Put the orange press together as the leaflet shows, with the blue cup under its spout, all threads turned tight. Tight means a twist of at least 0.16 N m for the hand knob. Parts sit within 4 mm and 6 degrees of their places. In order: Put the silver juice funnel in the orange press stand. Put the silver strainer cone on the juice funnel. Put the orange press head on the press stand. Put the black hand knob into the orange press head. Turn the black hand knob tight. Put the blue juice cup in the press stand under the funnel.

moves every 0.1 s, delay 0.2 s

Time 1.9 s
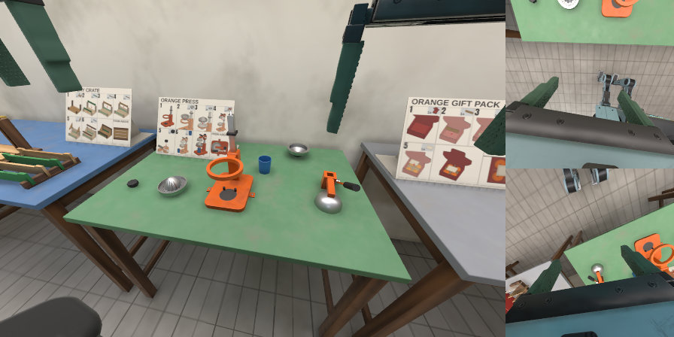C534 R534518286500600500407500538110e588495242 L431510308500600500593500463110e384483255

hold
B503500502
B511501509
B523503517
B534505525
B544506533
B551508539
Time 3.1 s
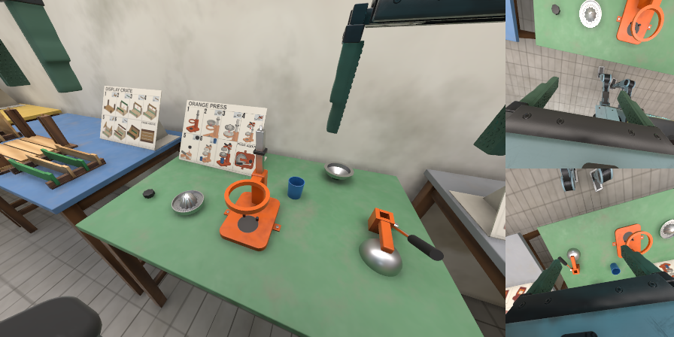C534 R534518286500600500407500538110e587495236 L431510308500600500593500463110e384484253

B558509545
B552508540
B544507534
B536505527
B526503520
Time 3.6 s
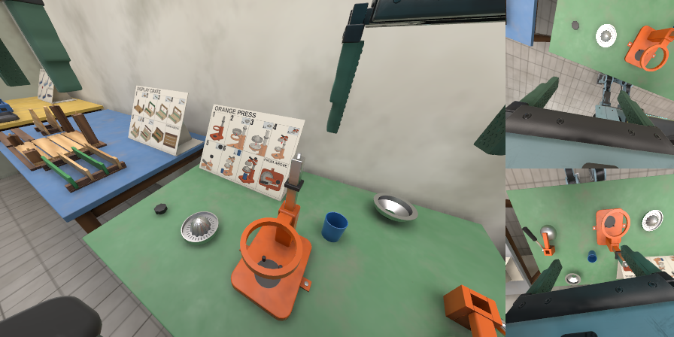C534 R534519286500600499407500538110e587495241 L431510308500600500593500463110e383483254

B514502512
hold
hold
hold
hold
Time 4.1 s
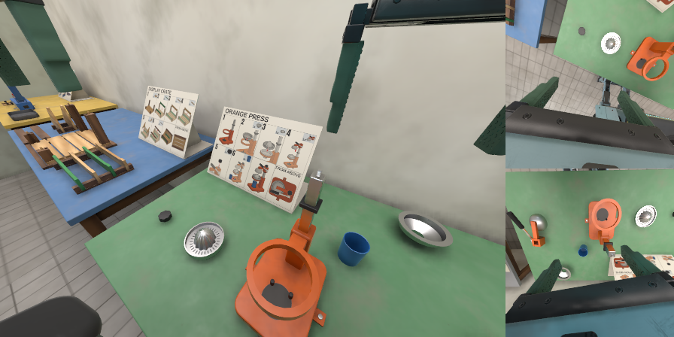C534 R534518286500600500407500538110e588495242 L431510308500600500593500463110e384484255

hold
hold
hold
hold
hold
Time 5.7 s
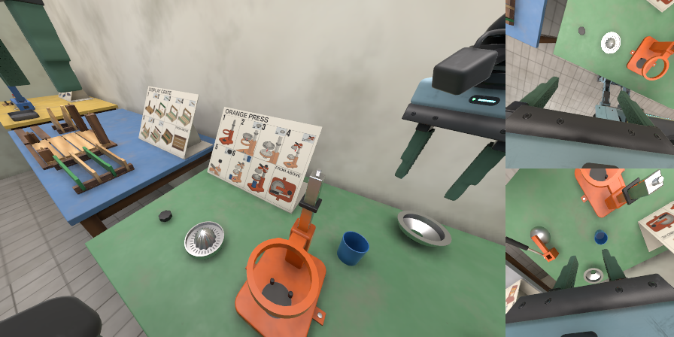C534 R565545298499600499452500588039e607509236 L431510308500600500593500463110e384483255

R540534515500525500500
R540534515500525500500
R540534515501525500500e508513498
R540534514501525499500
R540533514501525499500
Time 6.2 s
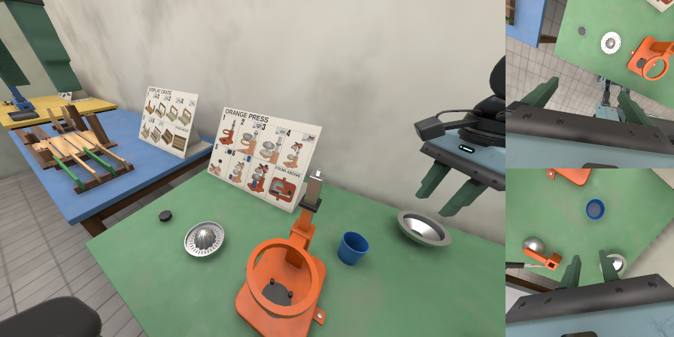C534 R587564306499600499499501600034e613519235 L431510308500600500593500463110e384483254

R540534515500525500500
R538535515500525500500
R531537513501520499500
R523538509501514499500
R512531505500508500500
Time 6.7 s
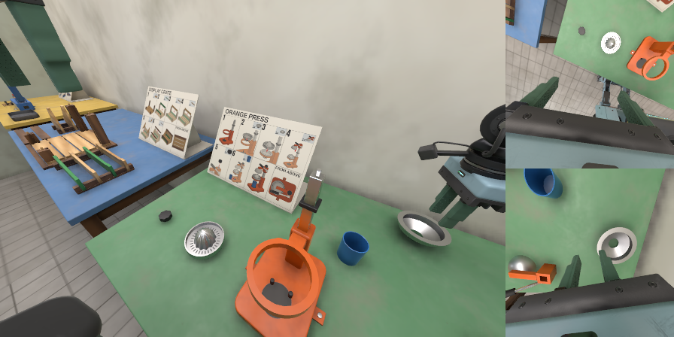C534 R606581313500600499541501591034e615527237 L431510308500600500593500463110e384483255

R504523502500503500500
R501512501
hold
hold
hold
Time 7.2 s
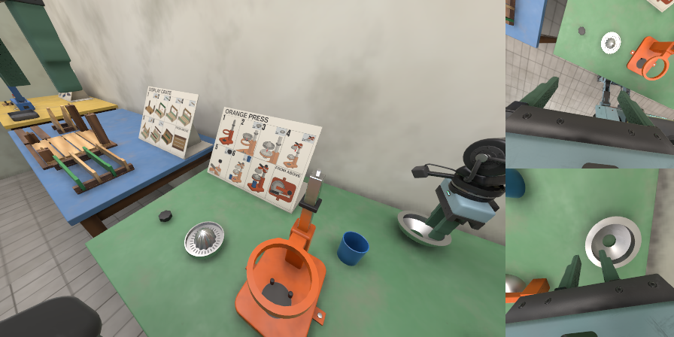C534 R613596316500600499554500584034e615534239 L431511308500600500593500463110e384483255

hold
R500506498
R501512497
R502517497
R502519498
R501518498
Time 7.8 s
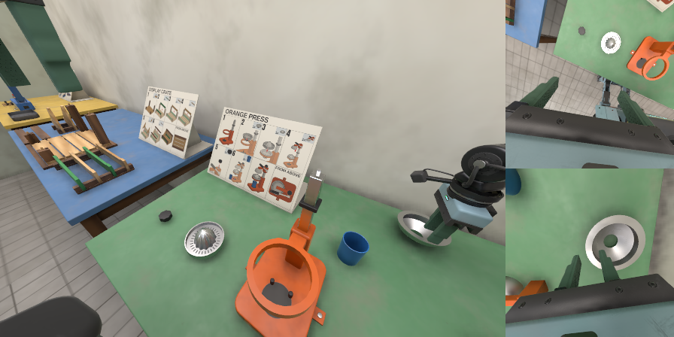C534 R613600315500600500554500584034e616536239 L431510308500600500593500463110e384483255

R501513499
R500506500
R500502500
Re499495500
hold
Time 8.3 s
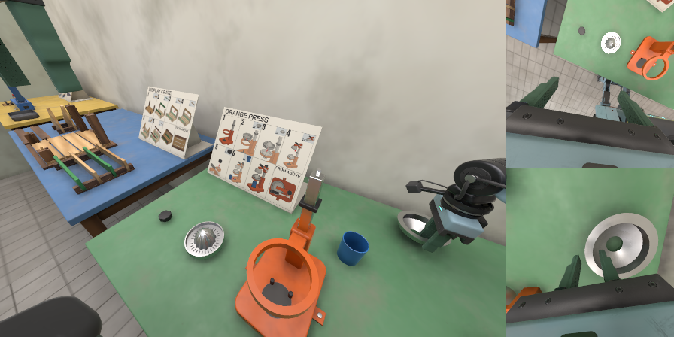C534 R614606314500600500554500584034e616539239 L431510308500600500593500463110e384483255

hold
hold
R500500500500500500466
hold
hold
hold
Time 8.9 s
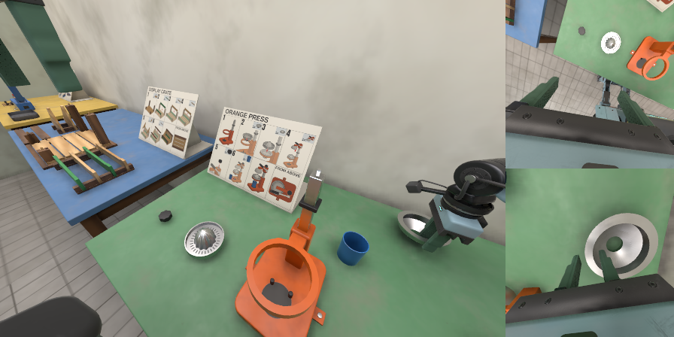C534 R614606314500600500554500584023e616538239 L431510308500600500593500463110e384483255

hold
hold
R500492500
R500484500
R500481501
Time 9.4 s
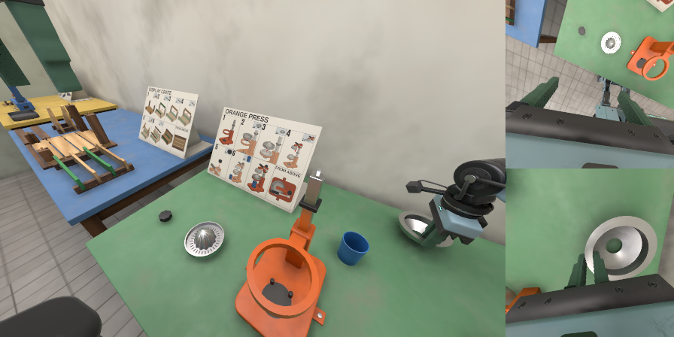C534 R614605314500600499554500584014e616537238 L431510308500600500593500463110e384483255

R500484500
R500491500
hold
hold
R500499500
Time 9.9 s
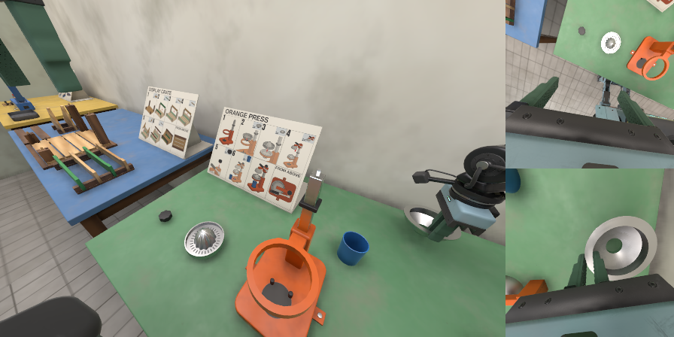C534 R614599314500600500554500584014e616535238 L431510308500600500593500463110e384483255

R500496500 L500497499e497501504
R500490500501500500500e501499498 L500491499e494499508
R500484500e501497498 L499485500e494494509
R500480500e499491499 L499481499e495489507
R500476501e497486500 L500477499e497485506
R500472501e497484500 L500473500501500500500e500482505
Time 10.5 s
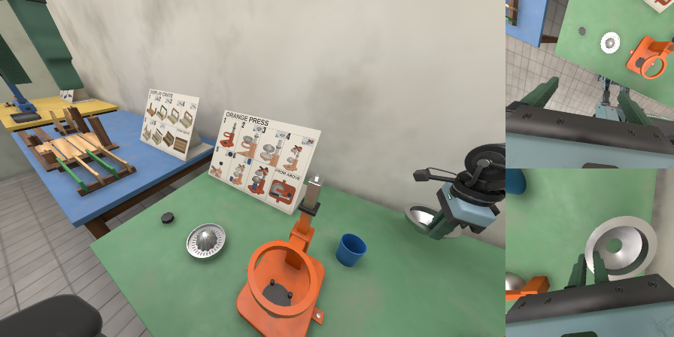C534 R614598315500600500554500584014e617538239 L432510308500600500593500463110e382487258

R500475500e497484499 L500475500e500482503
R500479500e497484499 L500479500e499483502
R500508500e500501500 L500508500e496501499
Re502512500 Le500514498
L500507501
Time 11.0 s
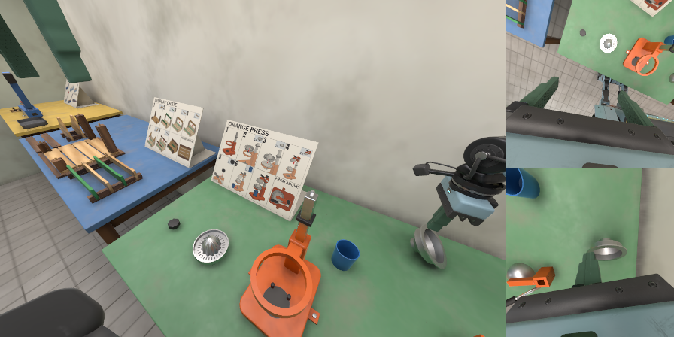C534 R615597319500600501554499584000e616541241 L433511311500600501593500463110e382489263

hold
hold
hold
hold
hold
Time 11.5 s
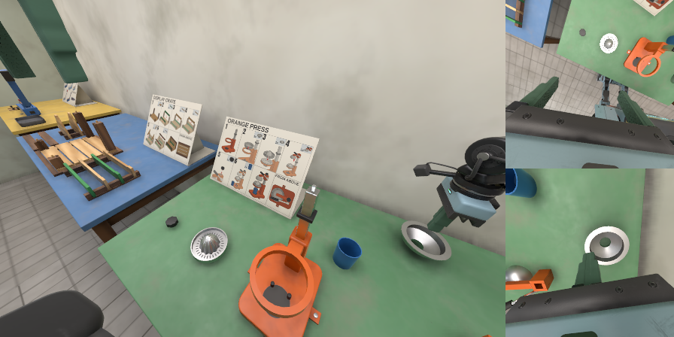C534 R615596317500600501554499584000e616539240 L432508310500600501593500463110e383488262

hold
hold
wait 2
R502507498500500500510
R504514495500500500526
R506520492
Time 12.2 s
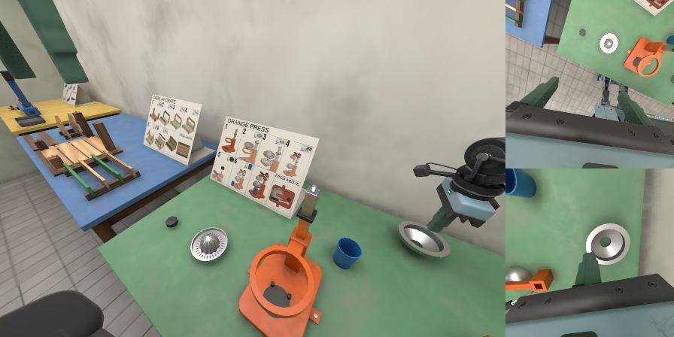C534 R615596317500600501554499584000e616540240 L432509310500600501593500463110e383488262

R507523491500500500516
R506520492
R505514494
R502507497
hold
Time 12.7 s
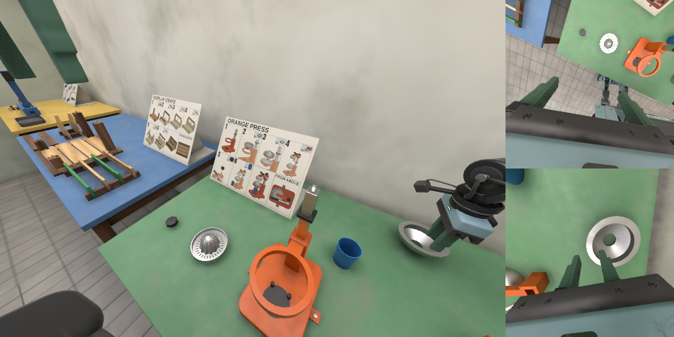C534 R618607313500600500554500584034e619544236 L432509310500600501593500463110e383488262

hold
hold
hold
R501510500
R501520500
R500523500
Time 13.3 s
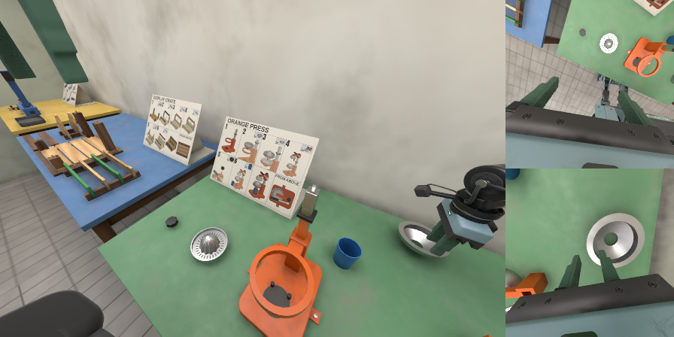C534 R619608313500600500554499584034e620545236 L432509310500600501593500463110e383488262

R500519501
R500511500
hold
hold
hold
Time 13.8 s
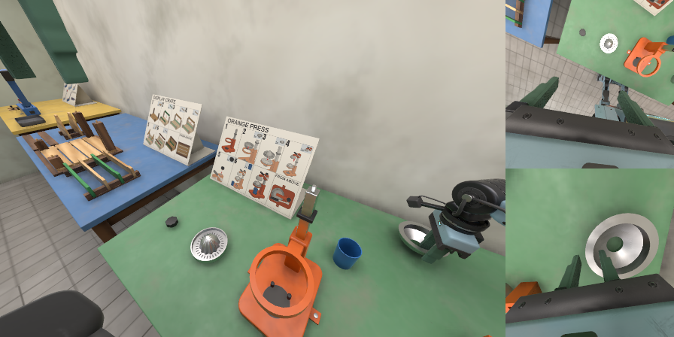C534 R619617313500600500554500584034e619549237 L432509310500600501593500463110e383488262

hold
R500500500500500501466
hold
hold
hold
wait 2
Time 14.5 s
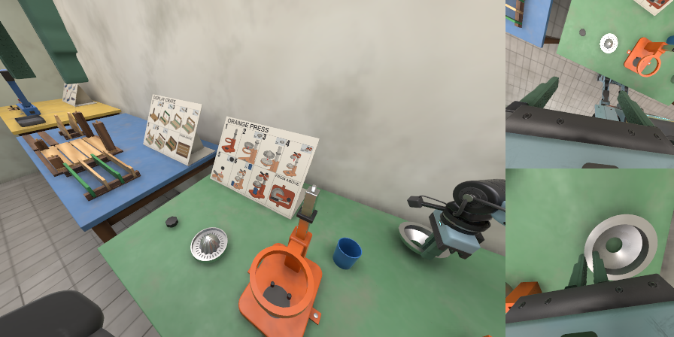C534 R619617313499600500554500584012e619549237 L432509310500600501593500463110e383488262

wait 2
R500492500
R500485500
R500482501
R500484500
R500489500
hold
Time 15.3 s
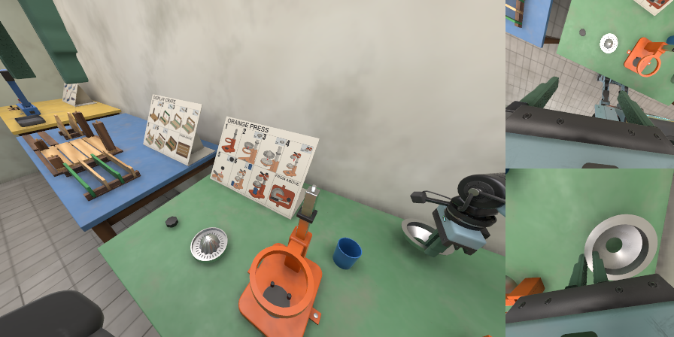C534 R619612313499600500554500584012e619547237 L432509310500600501593500463110e383488262

hold
hold
R500498500 L500498500
R500493501e499497500 L499493499e498498504
R500485501e498493500 L499487499e497493506
R500479501e498489499 L499481499e498487504
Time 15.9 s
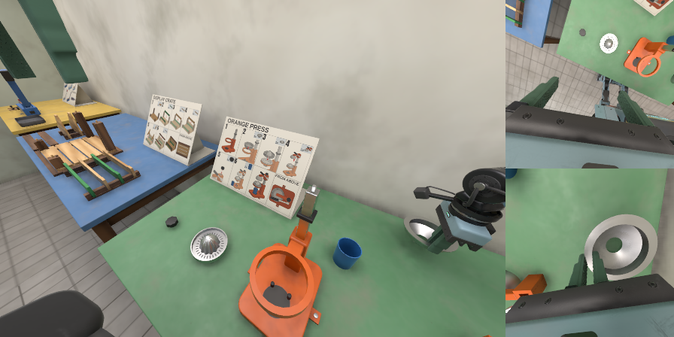C534 R619610313499600500554500584012e620546236 L432508310500600501593500463110e383487262

R500475500500500499500e498487499 L500476499501500500500e501483503
R500475500e498485499 L500475499e501482502
R500478500e498484499 L500478500e501481501
R500480500e497484499 L500481500e500481500
R500480500501500500500e497483499 L500481500e500481500
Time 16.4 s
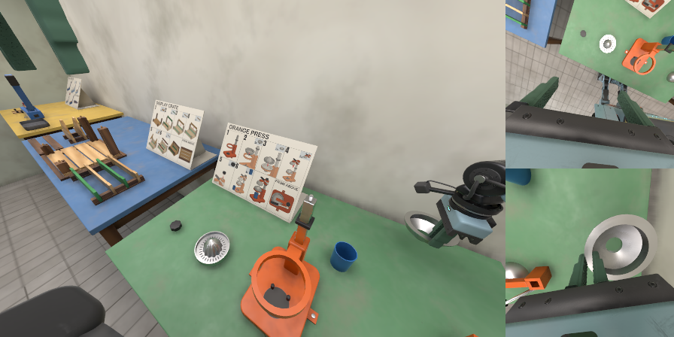C534 R620607315500600500554500584012e619548238 L433506312500600502593500463110e383488266

R500479500e497483499 L500479500e500481500
R500479500e496482500 L500479500e500480499
R500478500e495481500 L500479499e500479498
R500478501e495481500 L500479500e500479498
R500480500e495481501 L500480500e500479499
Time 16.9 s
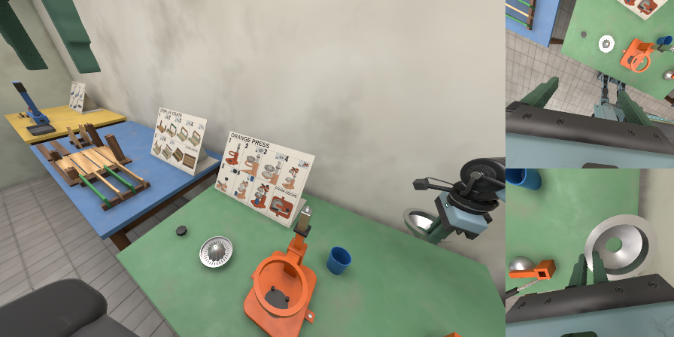C534 R621607319500600501554499584012e619550241 L434506315500600502593500463110e385489269

R500481500e494481500 L500481500e499479499
R500482500e493482501 L500482501e499479499
R499488499e491485501 L500487502e498480499
R499497499499500500500e493492502 L501494502499500500500e498487501
R500502500 L501500502
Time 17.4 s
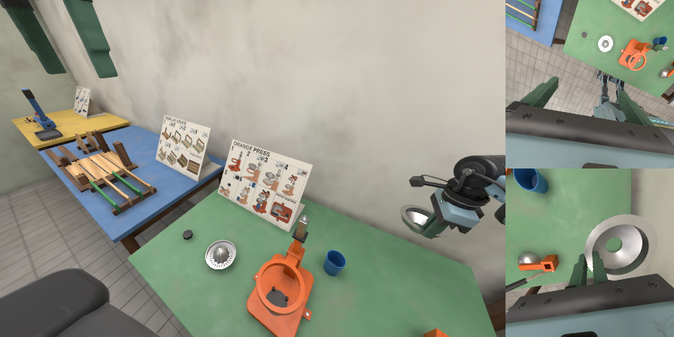C534 R623609324500600501554499584012e617553247 L436509320500600502593501463110e387490274

hold
hold
R500496500
hold
R496499498500499500500
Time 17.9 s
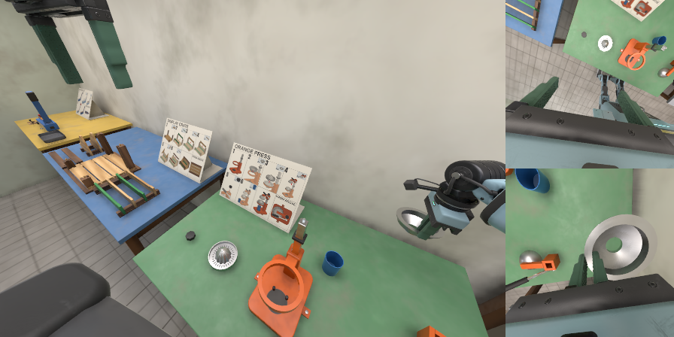C534 R624613325500600500554500584012e616556248 L437512322500600501593500463110e387493276

R487499493500498500500
R475499487500497500500
R464499481500495500500
R456499478500494500500
R452499476500493500500
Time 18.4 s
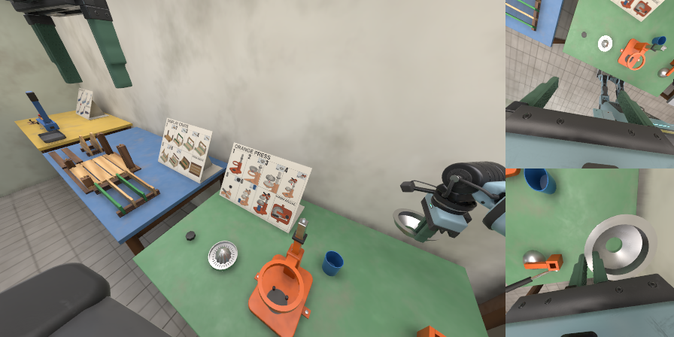C534 R618613322500600500551500586012e619556245 L437511322500600501593500463110e387492276

R450500475500493501500
R450500475499493501500
R451500475499493500500
R450500475500493500500
R450500475500494501500
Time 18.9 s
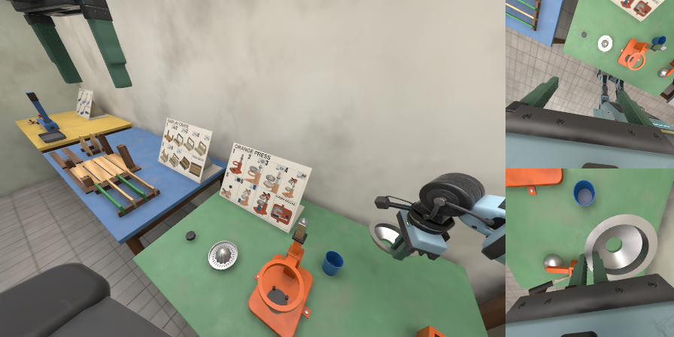C534 R589613308500600500539500592012e623558239 L437511322500600501593500463110e387492276

R450500475500494501500
R450500475500493500500
R450500475499493500500
R451500475499493500500e486500519
R451500475500493501500
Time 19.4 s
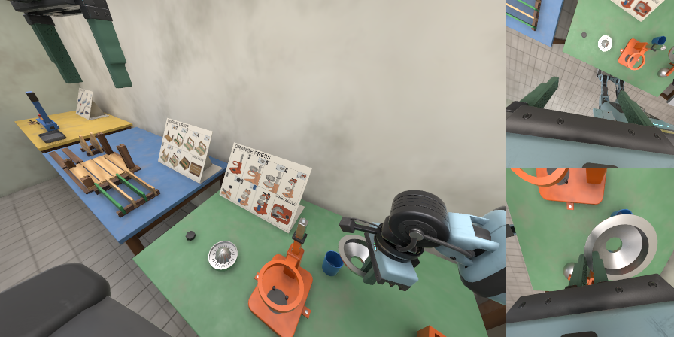C534 R565613295500600501528499596012e621560242 L437511322500600501593500463110e387492276

R451499476500493501500
R453500477500494500500
R460500480500495500500
R471500485500496500500
R483500490500497500500
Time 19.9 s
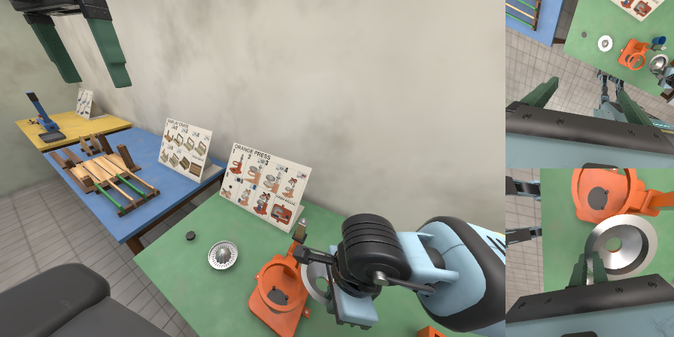C534 R536613281500600500515500599012e607562257 L437511322500600501593500463110e387492276

R493500496
hold
hold
hold
hold
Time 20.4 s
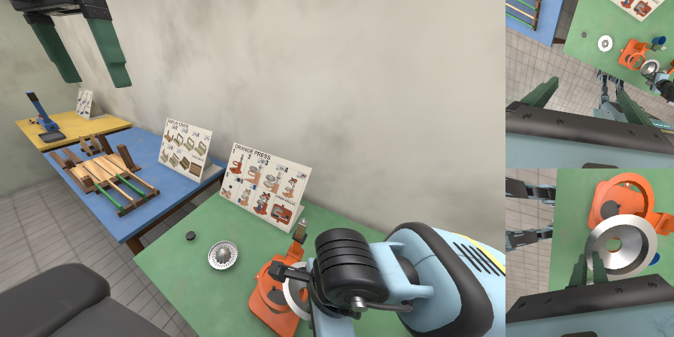C534 R529613277501600500511500599012e604562260 L437511322500600501593500463110e387492276

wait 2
R494501504501500500500
R488504509502500500500
R480507515504500500500
R475510518506500500500
R476514517507500499500
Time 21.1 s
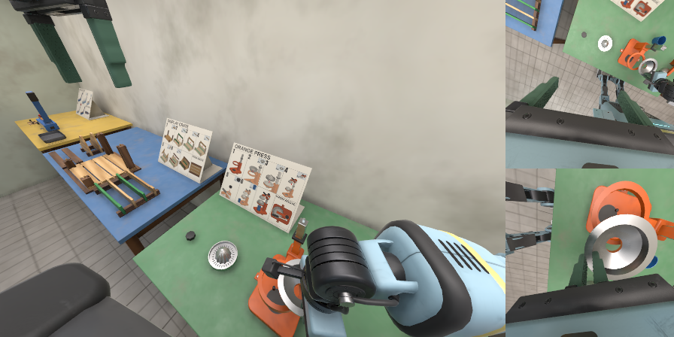C534 R524615281500600503511497599012e599563263 L437511322500600501593500463110e387492276

R481518513507500499500
R490517507506500500500
R497514502505500500500
R500511501
R500510500
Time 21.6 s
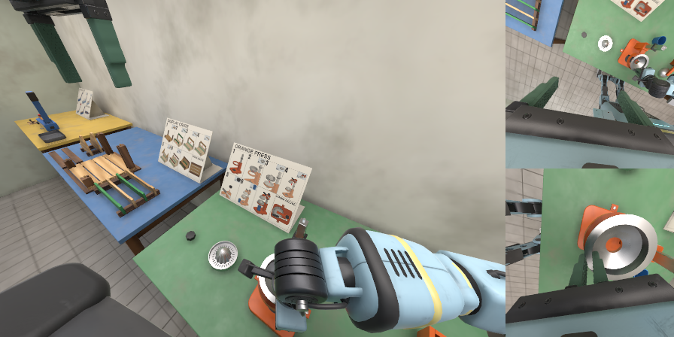C534 R517623287502599513511487598012e591567267 L437511322500600501593500463110e387492276

R500508499
R500506499499500500500
R500503499495500501500
R500501500491500502500
R499501500490500501500
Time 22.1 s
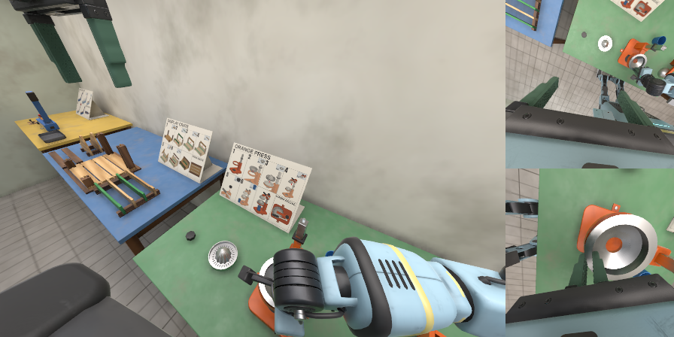C534 R516628287501599511511489599012e591570266 L437511322500600501593500463110e387492276

R499501501492500501500
R500500501496500501500
hold
hold
hold
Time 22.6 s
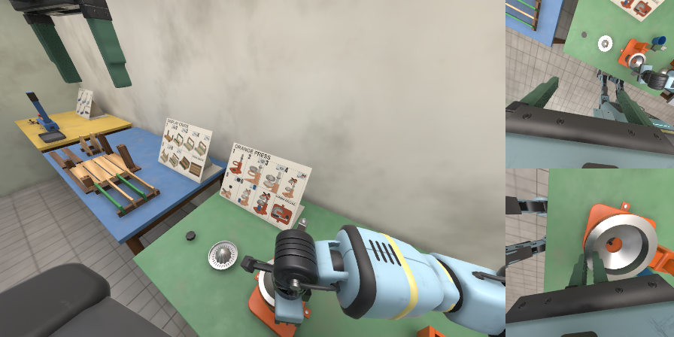C534 R516628287499600499511501599012e591571266 L437511322500600501593500463110e387492276

R500500500500500500516
hold
hold
hold
hold
hold
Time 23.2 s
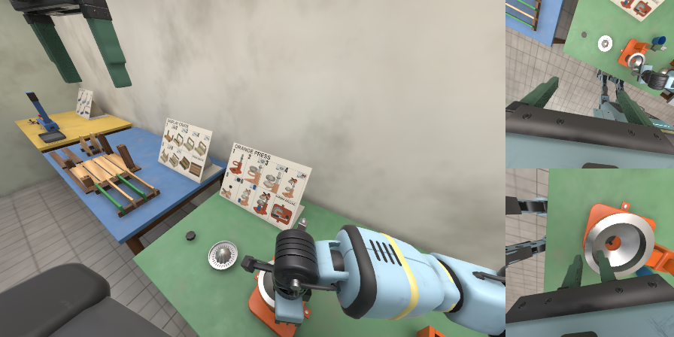C534 R516628287499600499511501599028e591571266 L437511322500600501593500463110e387492276

hold
L499501500500499500500
L496502501500498500500
L493503501500497500500
L491504501500496499500e495502495
Re499496501 L489505501500494499500e493502494
L487506501500493499500e492504494
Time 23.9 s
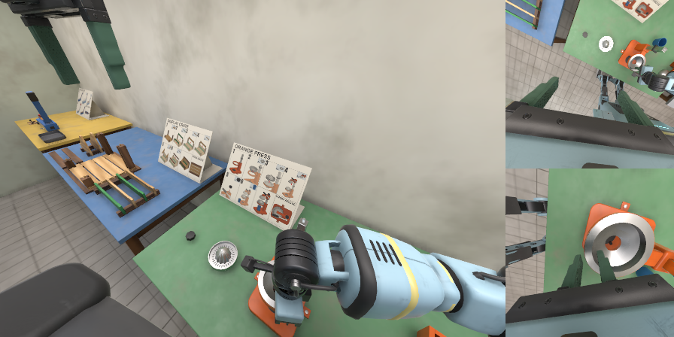C534 R516628287499600499511501599028e591571266 L435512322500600501594500466110e385493275

L484508502500492499500e490505494
L482510502499490499500e489507494
L481511502499489499500e488508492
L480515502499489498500e487510492
L478516501499488498500e485512491
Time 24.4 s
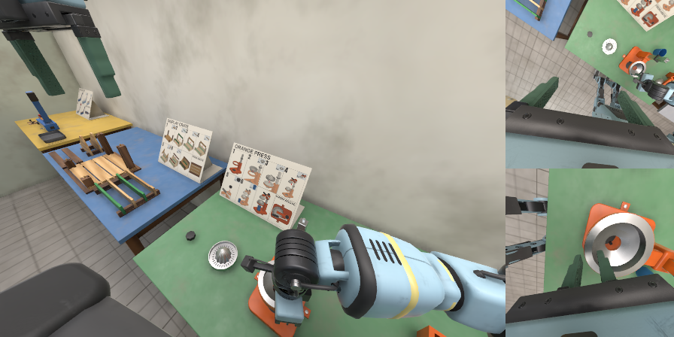C534 R516628287499600500511501599028e591570266 L427517323502600500598498482110e380497271

L477518501498488498500e485513492
L478521500497488498500e485514492
L479524500497487497500e485516492
L480526500497487497500e484518492
L481529499496487497500e485520494
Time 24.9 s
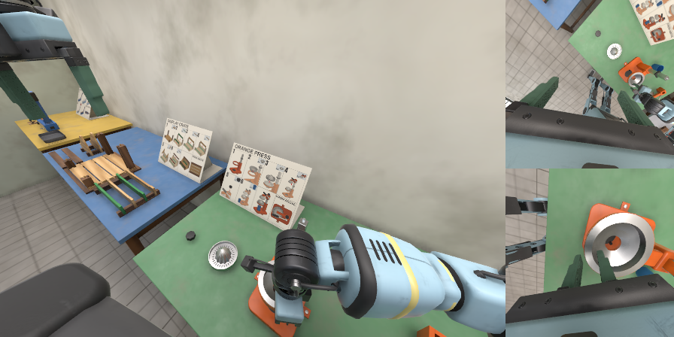C534 R516628287499600499511501599028e591570266 L416526324506600498600494502110e373503267

L484531498495487497500e485522495
L487534498494488497500e486523496
L490535498494489497500e487523497
L494538497494489497500
L499538496493490497500
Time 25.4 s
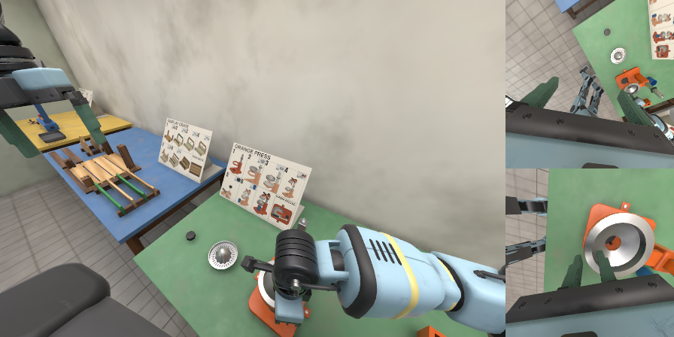C534 R516628287499600500511501599028e591570266 L406545323515598491595488529110e363517264

L503539496493491497500e492526503
L507539496493492497500e492529504
L511539495493493497500e494529507
L514538499494491498500e497527510
L518538504494489500500e499528514
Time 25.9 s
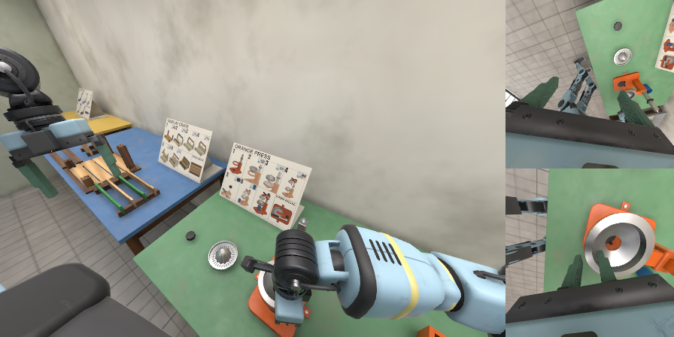C534 R516628287499600499511501599028e591570266 L407566321523595481587488547110e358532265

L522537507495489501500e502530519
L526535507496490501500e504525519
L529533506497491501500e505522520
L530530504497492502500
L532527503498493503500
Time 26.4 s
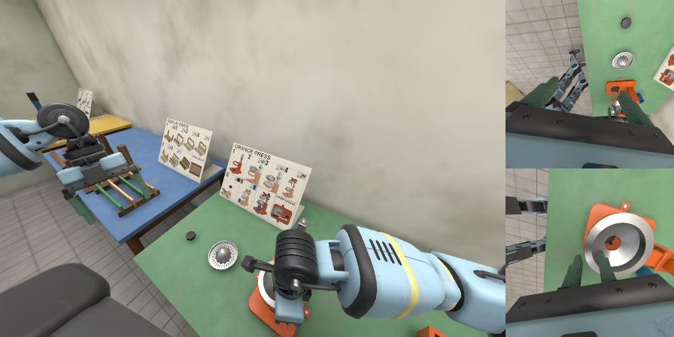C534 R516628287499600499511501599028e591570266 L419587323527594477577494564110e360546275

L533525502498494503500e512516523
L533523501499494504500e512509523
L532520500501495505500e513503522
L534519499501495505500e517504525
L533515500502495505500e518501524
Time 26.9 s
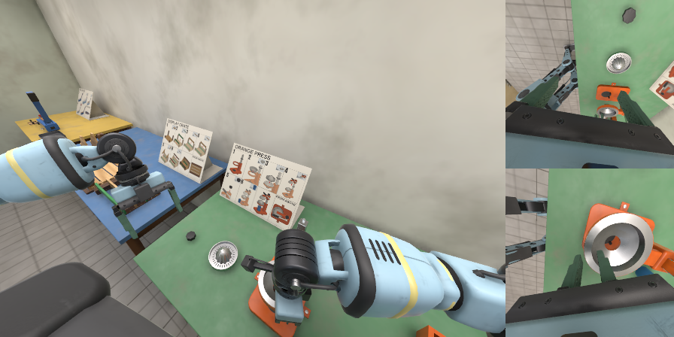C534 R516629287499600499511501599028e591570266 L436601325524594476569501573110e367554287

L528515499502495505500e517499521
L524512499503496505500e516497519
L521511498503497505500e516496518
L519509498504497505500e517493517
L517508499505496505500e516492515
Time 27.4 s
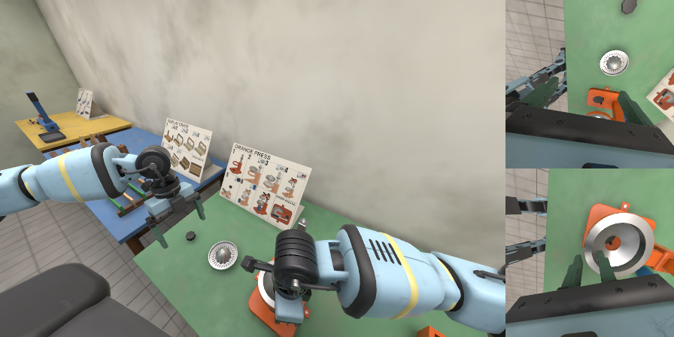C534 R516628287499600499511501599028e591570266 L452608324515597482562504578110e376553299

L514507499504497505500e514491513
L512506499504497504500e512491511
L510505500504497504500e512491510
L507505500504498504500e512491509
L506503500504498503500e510490507
